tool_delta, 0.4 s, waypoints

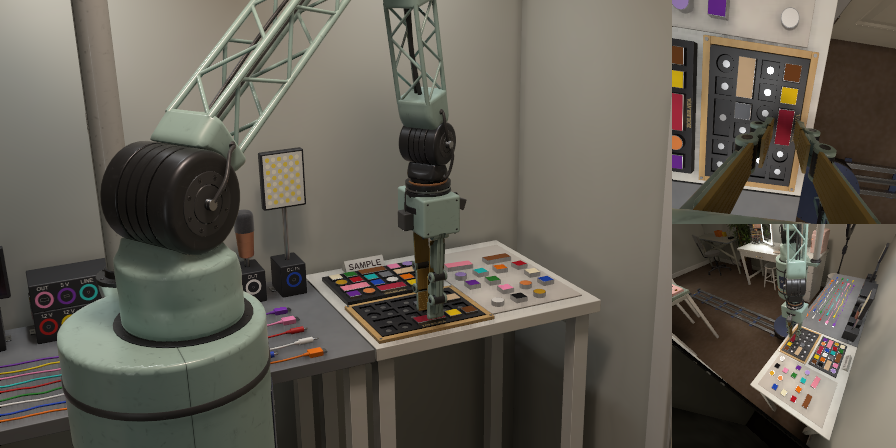R 160 747 1694, 0 100 0, 37 0 -93, 35. Base. Camera 795, -1 32 95, 100 4 0

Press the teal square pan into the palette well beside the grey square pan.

R618406488500500499505 B500500500
